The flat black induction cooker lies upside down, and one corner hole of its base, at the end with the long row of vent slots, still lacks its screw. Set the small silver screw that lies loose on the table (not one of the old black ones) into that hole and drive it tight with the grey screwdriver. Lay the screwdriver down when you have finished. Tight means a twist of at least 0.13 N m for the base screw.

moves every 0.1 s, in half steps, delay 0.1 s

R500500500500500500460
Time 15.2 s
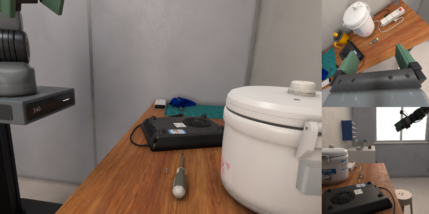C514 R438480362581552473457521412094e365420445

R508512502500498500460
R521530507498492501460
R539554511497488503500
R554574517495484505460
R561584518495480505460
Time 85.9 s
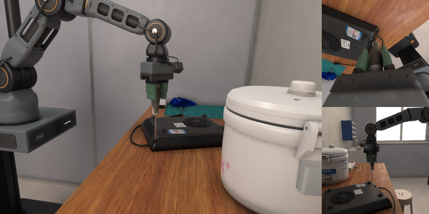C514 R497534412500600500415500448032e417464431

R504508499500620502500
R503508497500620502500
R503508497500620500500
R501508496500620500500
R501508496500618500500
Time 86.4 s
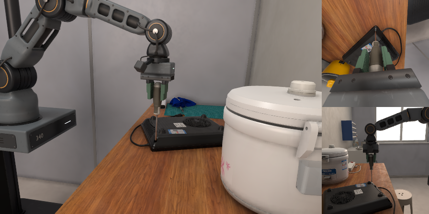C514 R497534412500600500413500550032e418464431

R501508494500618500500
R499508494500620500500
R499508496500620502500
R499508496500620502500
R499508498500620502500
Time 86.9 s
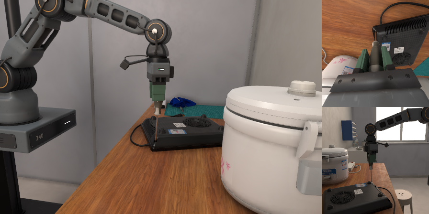C514 R497534411500600501502499600032e418464430

R497508497500620502500
R497508497498620501500
R498508500500618502500
R498508500499610504500
R498508500500572502500
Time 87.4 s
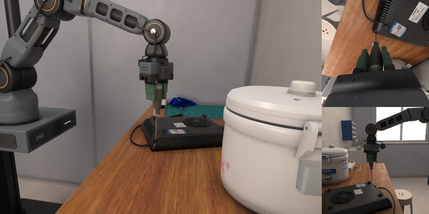C514 R496534411501600501588499548032e417463430

R498508500500528502500
hold
hold
R500510500498526501500
R500510500500552502500
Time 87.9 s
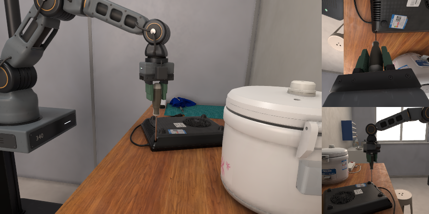C514 R496534411501600500595499531032e417463430

R500510500500564502500
R500510500500564502500
R500510502500564502500
R500510502501562502500
R500510500501548502500
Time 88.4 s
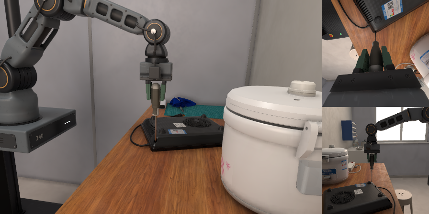C514 R496534411500600500597500475032e417463430

R500510500502532500500
R500510502500524500500
R500510502500522500500
R500510502500522502500
R500510500502522500500
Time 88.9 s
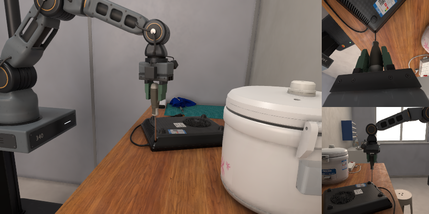C514 R496534411500600500589499453032e417463431

R500500500500498500500
hold
hold
hold
hold
R500506500
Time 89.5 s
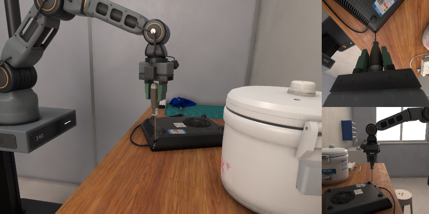C514 R496534411500600499589499454032e417463431

R500510500500504500500
R500512500500522500500
R502512500502544500500
R502512500502556500500
R502512500502556500500
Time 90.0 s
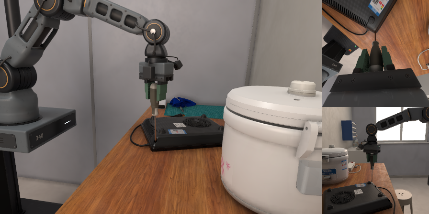C514 R496534411500600500574500433032e417463430

R500512500500536500500
hold
hold
R502510500
hold
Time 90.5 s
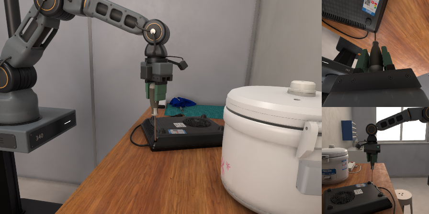C514 R496534411500600500563499423032e417463431

hold
R500494500
R499472498500502498500
R486458480503508486500
R465460455509514469500
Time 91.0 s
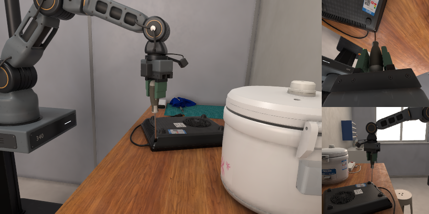C514 R495529410504600500561498421032e414461430

R449474435513520454500
R441488425515522446500
R439502424515524444500
R440514422515526444500
R448526433514526450500
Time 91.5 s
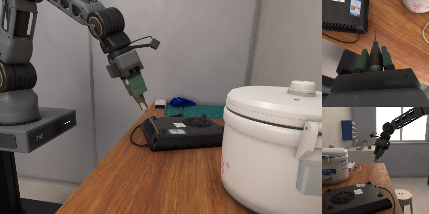C514 R481528392550586508540485410032e391449428

R456534443512522456500
R462538450510520457500
R466544453510520457500
R469552456512520458500
R475562455513520452500
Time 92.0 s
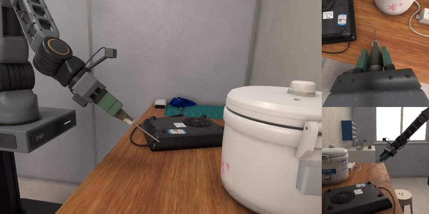C514 R471539379581558505516485403032e389451420

R480572452512522447500
R485584451513526445500
R488594452513528443500
R493590461512524449500
R494578472509518461500
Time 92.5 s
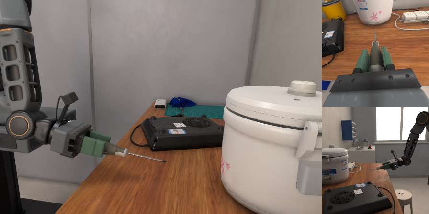C514 R467560367598514489490496401032e404473393

R498564483506510475500
R499552494
R500534500501502496500
R500514500
hold
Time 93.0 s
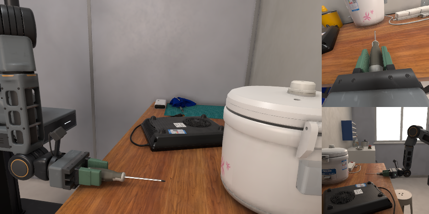C514 R467572365599502484484500401032e409487385

R500500500
hold
R500502502
R500506500
R500508500
R500510500
R500510500
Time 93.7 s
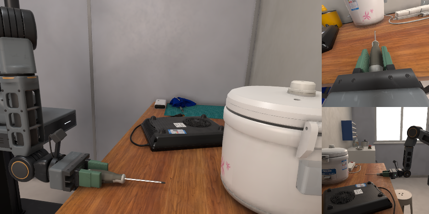C514 R467573365599502485485500401032e410489385

R500500500
hold
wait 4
R500500500500500500520
hold
hold
